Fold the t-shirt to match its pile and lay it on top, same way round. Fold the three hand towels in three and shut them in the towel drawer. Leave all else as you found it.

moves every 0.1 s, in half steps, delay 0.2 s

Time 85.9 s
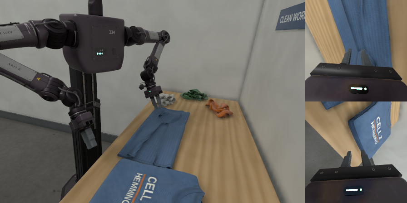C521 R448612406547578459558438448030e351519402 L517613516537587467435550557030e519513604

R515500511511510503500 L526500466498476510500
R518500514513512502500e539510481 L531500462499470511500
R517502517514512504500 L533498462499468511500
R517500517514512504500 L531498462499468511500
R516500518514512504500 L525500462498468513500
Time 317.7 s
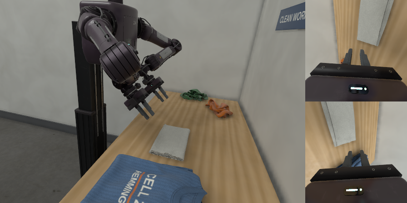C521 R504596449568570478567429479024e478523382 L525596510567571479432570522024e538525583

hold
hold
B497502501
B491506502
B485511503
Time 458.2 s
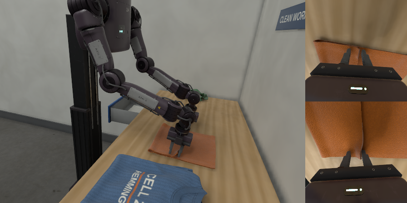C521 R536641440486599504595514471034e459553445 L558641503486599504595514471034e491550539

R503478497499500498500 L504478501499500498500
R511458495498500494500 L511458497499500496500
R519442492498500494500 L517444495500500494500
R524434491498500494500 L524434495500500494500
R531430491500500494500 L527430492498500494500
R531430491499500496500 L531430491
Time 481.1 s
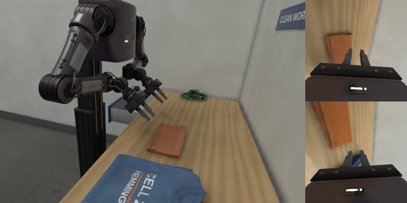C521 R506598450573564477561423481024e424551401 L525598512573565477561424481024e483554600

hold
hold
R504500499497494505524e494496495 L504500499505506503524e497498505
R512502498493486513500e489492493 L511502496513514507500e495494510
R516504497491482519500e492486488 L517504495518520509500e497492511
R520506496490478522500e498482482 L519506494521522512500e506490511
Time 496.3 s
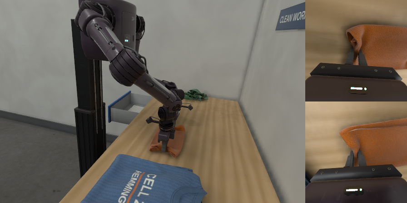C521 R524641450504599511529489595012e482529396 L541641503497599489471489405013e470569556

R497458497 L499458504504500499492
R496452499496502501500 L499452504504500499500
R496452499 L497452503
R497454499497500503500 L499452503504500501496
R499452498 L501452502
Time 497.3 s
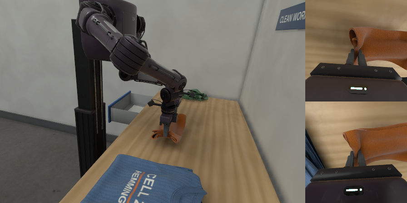C521 R524619450502600507530493595011e483519391 L540619502497600493470493405011e464568548

R498476501498500501500e513478502 L499476503502500499500
R498486501e509486503 L499488503
hold
hold
hold
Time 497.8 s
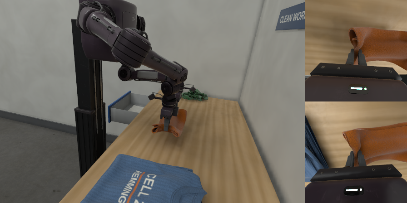C521 R524612450502600507530493595011e484513390 L540612502498600494470494405011e463567545

L499498503
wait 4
Le507504510
Le508504518
Le510504518
Le509502514
hold
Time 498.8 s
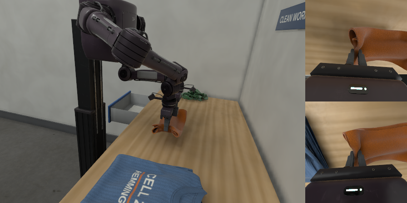C521 R524612450502600507530493595011e484514390 L540612502498600494471494405011e463568547

hold
hold
B499501500
B497504502
B492509504
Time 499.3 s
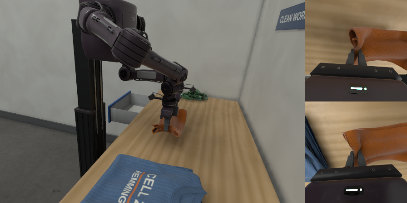C521 R524612450502600507530493595011e484514390 L540612502498600494470494405011e463568549

B487515507
L496498507500500500500 B482521509
B478526511
B474530513
B470535516
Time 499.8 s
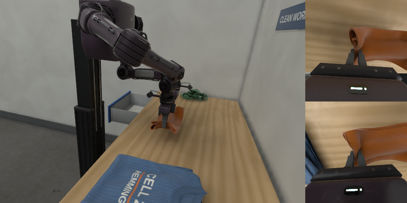C521 R521612461501600507528493596011e483514399 L536612514498600494473494404011e459568557

B466539518
B463542519
B460545520
B458547521
B456550522
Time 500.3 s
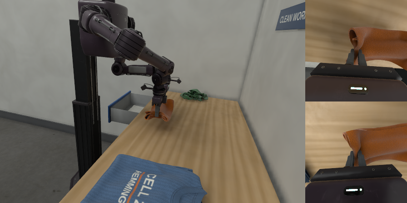C521 R513612492501600507522493597011e479514426 L524612546498600494479494402011e445568582

B455551523
B454552524
B454552524
B454553524
B454552523
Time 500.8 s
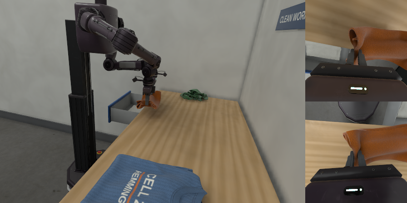C521 R497612533500600507513493599011e470514463 L504612587498600494487494401011e423568616

B455550522
B457548522
B460546521
B463543519
B465540518
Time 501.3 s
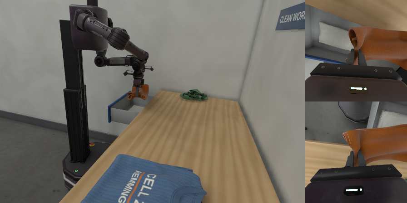C521 R478612572500600506504494600011e457514500 L480612626499600494496494400011e397568648

B468536516
B472532514
B477527512
B481522510
B486516508
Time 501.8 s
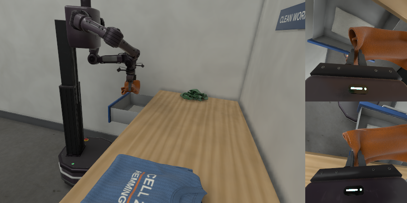C521 R463612599500600506498494600011e446514527 L461612653500600493502493400011e376568671

B490511505
B495506503
hold
hold
hold
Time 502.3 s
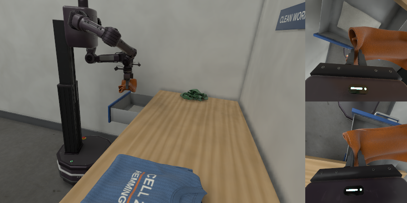C521 R457612608499600506496494600011e441514537 L455612662500600493505494400011e367568679

hold
L496498504
hold
hold
hold
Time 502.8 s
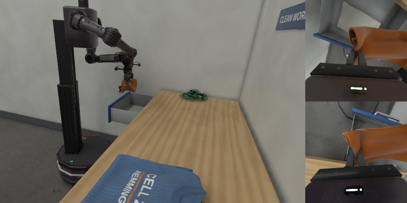C521 R458612607499600507496493600011e441514537 L455612662500600494505494400011e367568679

hold
R509506514 L503506514
R521512529498500500500 L511514527
R526518541 L520520539502502500500
R530522547498500498500 L526522543
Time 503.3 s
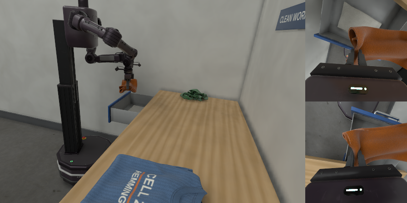C521 R459613609499600506496494600011e442514539 L456613663500600494505494400011e367568679

R528520545496500498500 L530520541502500498500
R522518539496502500500 L532518536504500498500
R512516533498506500500 L535516530504508498500
R507514528498514498500 L535514526502514498500
R505512524498522498500 L539512520504520498500
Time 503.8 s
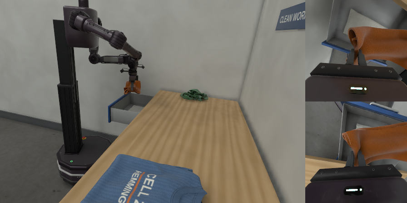C521 R467619621499600504498496600011e447518553 L464619674500600496502496400011e374569681

R501510522496526500500 L545512516504528498500
R497510520496528500500 L549510512504530498500
R495508516496528500492 L548506508502526500500
R494504510498522500500 L540504504502520500500
R492502506500516500500 L528502499502516498500
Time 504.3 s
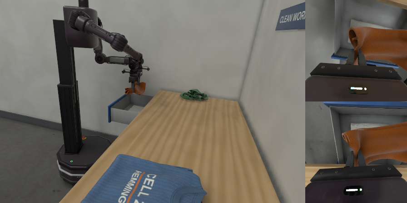C521 R468623627500600501520499598011e447522562 L477623679500600499480499402011e386568685

R492502502 L512498499
L502496498
L498498500500502500500
R498498498498502500500
hold
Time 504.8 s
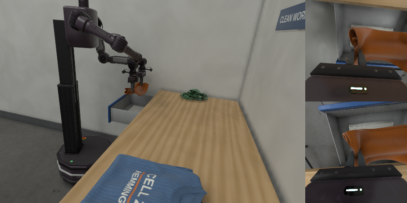C521 R467624628500600500529500596010e447524564 L483624679500600500471500404011e393566687

R500498500500502500500
hold
R498498498
hold
hold
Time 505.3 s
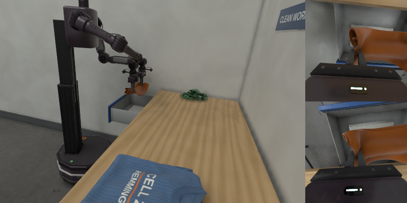C521 R467624628500600500529500596010e447524564 L483624679500600500471500404011e394566687

hold
hold
R496498498
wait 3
R498502500 L498502500
R498510500e502508504 L498510500e506510500
R498522498e502522502 L498522500e506524500
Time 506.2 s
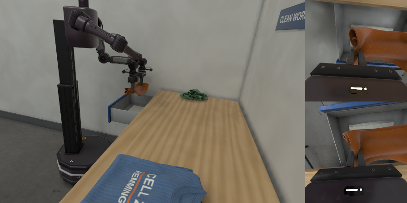C521 R467624628500600500529500596010e447524564 L483624679500600500471500404011e394566687

R498534498e502536502 L498534500e506534500
R498544498e500542504 L498542500e508538502
R498550500e500546506 L498548500e508540504
R498546500e500546504 L498546500e506540504
R498540500e500542502 L498540500e506538502
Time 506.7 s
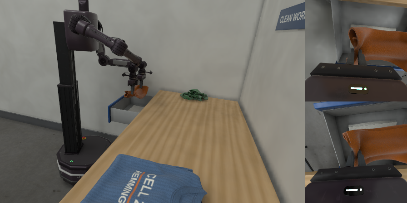C521 R467632628500600500529500596010e447531564 L482632679500600500471500404011e394573687

R498538498e500540502 L498538500e506538502
R498538498e500540502 L498538500e506538502
R498534500e500538502 L498536500e506538500
R498534500e500538502 L498536500e506538500
R498536498e500540502 L498536500e506538500
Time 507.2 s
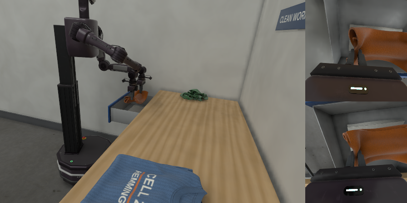C521 R467644628500600500529500596010e447543564 L483644679500600500471500404011e394585687

R498536498e500540502 L498536500e506538500
R498538500e500540502 L498536500e506538500
R498540500e500540504 L498538500e506538502
R498538498e500540502 L498536500e506538500
R498534498e502538500 L498534500e506538500
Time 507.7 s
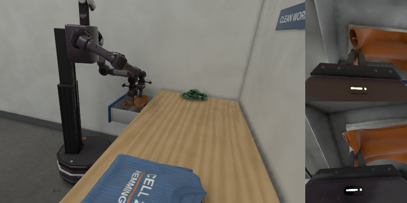C521 R467655628500600500529500596010e447554564 L483655679500600500471500404011e394596687

R498526500e502536500 L498528500e506538498
R498516500e502524500 L498516500e506528498
hold
hold
hold
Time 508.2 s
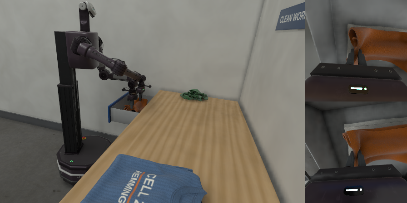C521 R467663628500600500529500596010e447563564 L483663679500600500471500404011e394606687

hold
hold
hold
R498506498 L498506500
R498514498 L498514500
R498522500 L500520502
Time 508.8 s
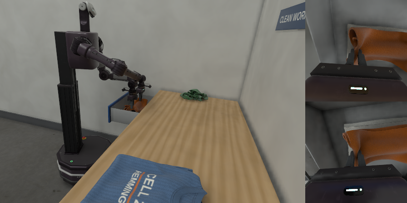C521 R467663628500600500529500596010e447563564 L482663679500600500471500404011e394606687

R498526500 L500524502
R498528500 L498526502500502498500
R498528498 L498526502
R498524498 L498526500
R498522498 L500522500
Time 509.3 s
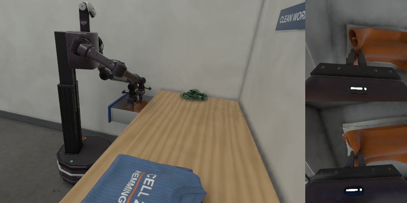C521 R467670628500600500529500596010e446566566 L483670679500600500471500404011e394606689

R498518498 L498516502
R498512500 L498512502
R498506500
hold
hold
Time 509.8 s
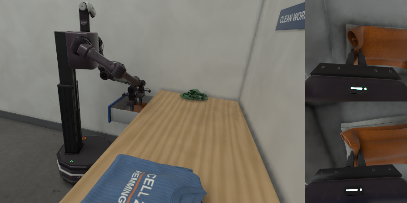C521 R467675628500600500529500596010e445569567 L483676680500600500470500405011e395606691

hold
R498500498 L498502500
R498504498 L498506500
R498508496 L498508500
R498510498 L498508502
R498510498 L500508502
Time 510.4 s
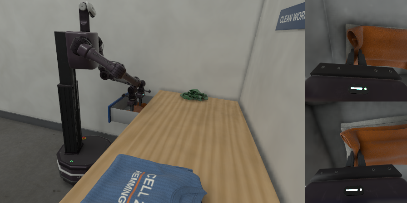C521 R467676628500600500529500596010e445569568 L483676680500600500470500405011e395606691

R498510496 L500510502
R498510496 L498510502
R496510496 L498510502
R496510496498502498500 L498510502
R498510496 L498510502502500502500
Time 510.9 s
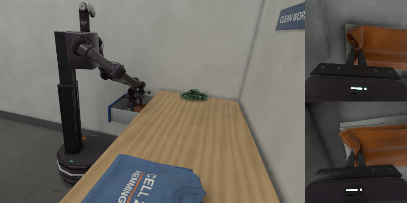C521 R467679628500600500529500596010e444571568 L483679680500600500470500405011e396605692

R498510494 L498510502
R498510494 L498510502
R498496498 L498496500
hold
hold
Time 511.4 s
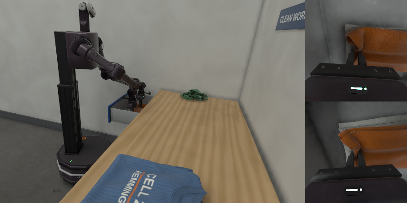C521 R466681628501600500530499595010e444572569 L483681680500600500471500404011e397605692

hold
hold
hold
R498500492500500500534 L498500504500500498533
R499500488 L498500506
R497498486498500502500 L500498510
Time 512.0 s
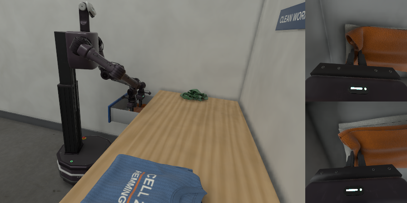C521 R466681628501600500530500595010e444571569 L483681680500600500471500404011e397605692

R495498484498500502500 L499498512
R497498486 L501498512
R496496492 L502496508
R496494492 L502494508
R496494492 L502496508
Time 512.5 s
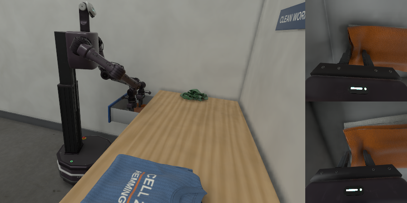C521 R466680625500600500529500596044e444571566 L483680682500600500471500404044e396605692

R496496494 L500496506
R496498496 L500496504
hold
hold
L498500502
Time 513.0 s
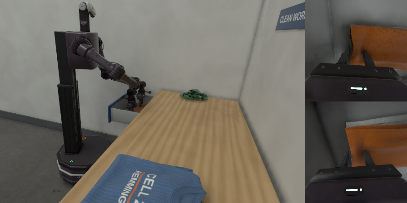C521 R465679623500600500529500596044e444570564 L484680684500600500470500404044e397605693

hold
L498498500
hold
Le500500490
Le495502482
Le495502480
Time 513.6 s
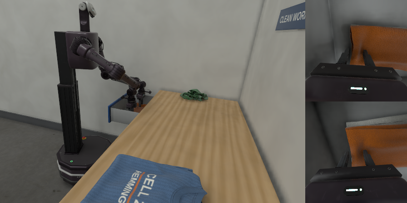C521 R465679623500600500530500596044e444570564 L484680684500600500471500404044e397605693

Le499502480
Le501500480
Le503498480
Le507498480
Le509496480
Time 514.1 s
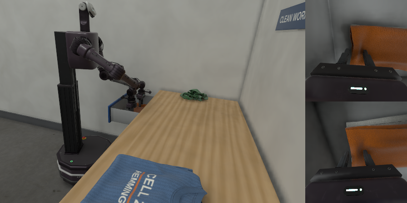C521 R465679623500600500529500596044e444570564 L484680684500600500471500404044e395606687

Le513494481
Le515494479
R498498498 Le517492479
R498486498 L498488498
R498472500 L498472500
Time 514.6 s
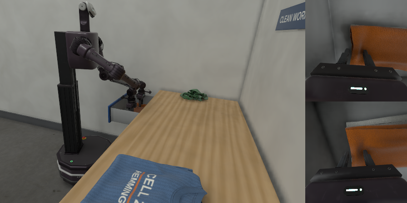C521 R465680623500600500529500596044e444570564 L484680684500600500471500404044e396605681

R498458502 L498458502
R498448502 L498448502
R498444502 L498442500
R496444500 L498442500
R496442502 L498442498
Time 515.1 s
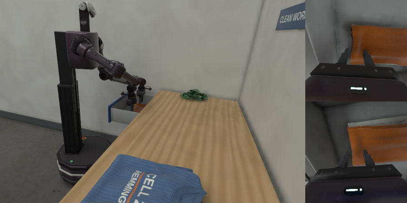C521 R465669623500600500530500596044e445567561 L484670684501600500470500404044e395605683

R498444504 L496442498
R498446506 L494446498
R496450506e512468499 L494450498
R496458504e514464503 L494458498e515496521
R498468502e510472500 L494468498
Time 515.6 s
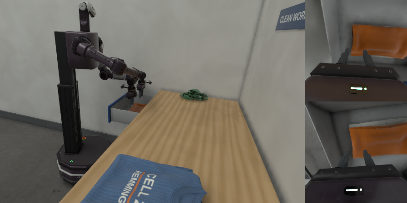C521 R465654624500600500530500596044e447560558 L483654684501600500471500404044e395606689

R498482500e506484502 L496482498
hold
hold
hold
hold
L500498500
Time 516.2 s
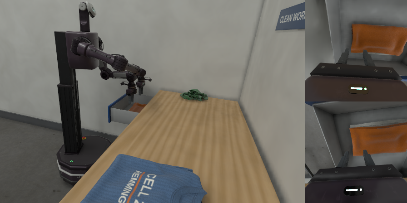C521 R464649625500600500530500596044e449554558 L482649683500600500471500404044e396605693

L500496502
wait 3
R498496500
R498488500e500490502 L498490500e506488496
R498478500e500478502 L498476500e506474496
R498466500e500466502 L498464500e506464496
